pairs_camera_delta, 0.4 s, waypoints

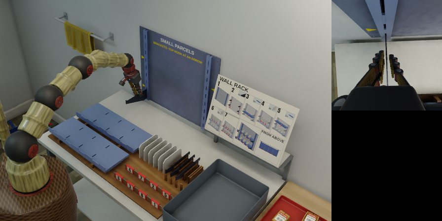R -162 -106 2327, 20 61 76, 75 40 -52, 14. Camera 1425, 1 -80 -60

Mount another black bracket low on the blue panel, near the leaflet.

position x=-3 y=-19 z=-46 rotation rx=+0.1 ry=+0.0 rz=-0.1 grip=+1
